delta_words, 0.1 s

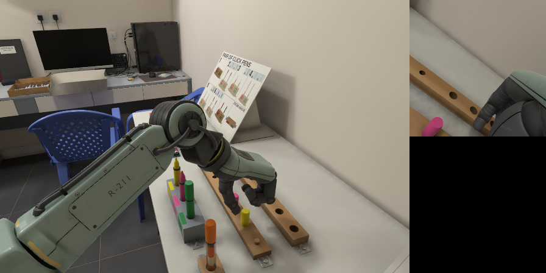R 82 376 416, 8 100 3, 94 -8 32, 17, tips 19 31 149, 20 82 150, 8 53 89, -13 49 80. Camera 450, -1 45 89, 100 2 0

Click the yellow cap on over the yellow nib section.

R down 13 close 3t500503500i500496500m500500500r500500500
